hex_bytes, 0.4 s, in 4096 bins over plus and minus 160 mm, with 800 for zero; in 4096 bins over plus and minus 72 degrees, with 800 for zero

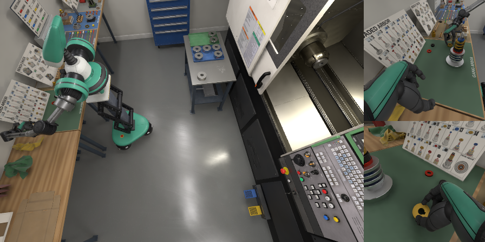R -1269 1329 982, 27 86 -43, -85 0 -52, 17, tips 15 24 125, 16 67 126, 7 44 65, -9 41 58, -21 40 53. L -1257 1159 514, 37 87 33, 67 -1 -74, 35, tips 15 -13 125, 15 -81 125, 7 -44 74, -10 -41 66, -21 -39 60. Base. Camera 1361, -2 90 43, 100 2 0

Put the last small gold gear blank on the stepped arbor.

A497E268776C805916F9F8038307ED8057C77E48008077F47FA80A7F47FC80C7F4800800800800800800A46800800800800800800800800800800800800800800800800800800
